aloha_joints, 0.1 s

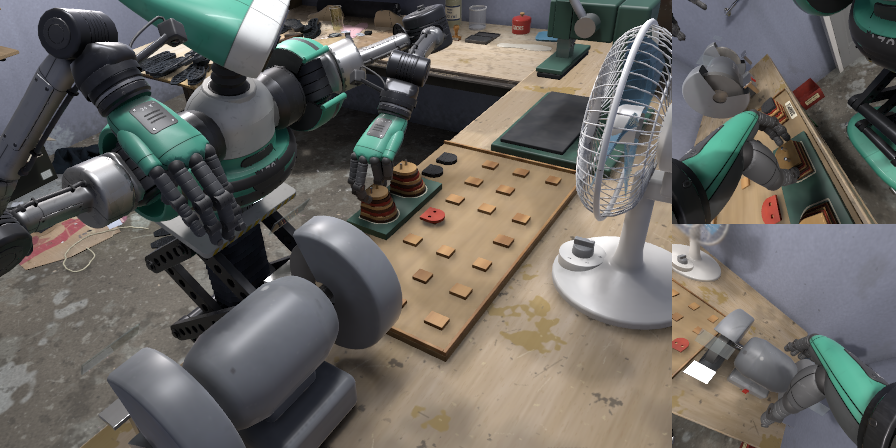R joints 144 78 -77 109 -84 105 -149, 421 -347 290, -1 0 -100, 100 0 -1, 96, tips 15 -12 123, 21 106 124, 4 106 125, -13 107 122, -28 104 102. L joints 124 60 -93 130 121 -60 -24, 363 56 81, -1 -2 -100, 1 100 -2, 42, tips 15 -15 125, 23 -72 125, 6 -73 126, -10 -42 56, -22 -41 51. Torso joints 155. Base. Camera 919 -663 637, -56 61 -57, 78 62 -11
[2.159, 1.049, -1.619, 2.261, 2.120, -1.039, -0.417, 0.44, 0.015, -0.015, 0.125, 0.023, -0.072, 0.125, 0.006, -0.073, 0.126, -0.010, -0.042, 0.056, -0.022, -0.041, 0.051, 2.514, 1.367, -1.344, 1.898, -1.465, 1.837, -2.596, 1.00, 0.015, -0.012, 0.123, 0.021, 0.106, 0.124, 0.004, 0.106, 0.125, -0.013, 0.107, 0.122, -0.028, 0.104, 0.102, 0.155, 0.000, 0.000, 0.000]

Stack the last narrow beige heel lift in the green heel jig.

[2.170, 1.002, -1.599, 2.215, 2.137, -1.054, -0.404, 0.60, 0.015, -0.009, 0.125, 0.023, -0.082, 0.125, 0.006, -0.084, 0.125, -0.010, -0.041, 0.060, -0.022, -0.041, 0.053, 2.514, 1.367, -1.344, 1.897, -1.465, 1.836, -2.597, 1.00, 0.015, -0.012, 0.123, 0.021, 0.106, 0.124, 0.004, 0.106, 0.125, -0.013, 0.107, 0.122, -0.028, 0.104, 0.102, 0.155, 0.000, 0.000, 0.000]
